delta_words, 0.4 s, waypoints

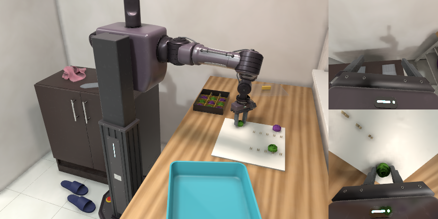R 394 779 1264, 0 100 0, -91 0 -41, 41. L -175 576 1886, 22 66 72, 88 18 -44, 110. Base. Camera 809, -1 48 88, 100 2 0

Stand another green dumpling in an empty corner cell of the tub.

R right 0 tipaway 0 close 3 L right 0 B500500500
